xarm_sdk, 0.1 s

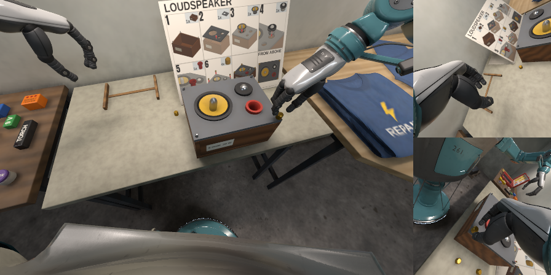R 461 -166 145, 0 0 -100, -34 94 0, 12, tips 15 28 125, 15 66 125, 7 43 70. L 485 319 214, 0 0 -100, -94 34 0, 35, tips 15 -22 125, 21 -72 125, 4 -72 125. Base. Camera 199 5 424, 51 4 -86, 8 -100 0
right.set_servo_cartesian([460.5, -165.9, 144.8, -179.9, 0.2, -160.3])
right.set_gripper_position(104)
right.move_thumb(14.9, 27.8, 124.6)
right.move_index(14.8, 66.0, 125.4)
right.move_middle(6.6, 42.9, 70.4)
left.set_servo_cartesian([484.8, 319.0, 213.8, 179.9, -0.3, -110.1])
left.set_gripper_position(310)
left.move_thumb(15.3, -21.9, 124.7)
left.move_index(20.9, -71.8, 125.4)
left.move_middle(4.1, -72.0, 125.1)
base.move(0.0, 0.0, 0.0)

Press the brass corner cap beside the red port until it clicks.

right.set_servo_cartesian([461.0, -166.2, 147.7, -179.9, 0.1, -160.3])
right.set_gripper_position(100)
right.move_thumb(15.1, 27.5, 124.3)
right.move_index(14.7, 65.4, 125.4)
right.move_middle(6.6, 43.0, 72.7)
left.set_servo_cartesian([484.9, 319.0, 213.8, 179.9, -0.3, -110.1])
left.set_gripper_position(314)
left.move_thumb(15.3, -21.4, 124.6)
left.move_middle(4.0, -72.5, 125.4)
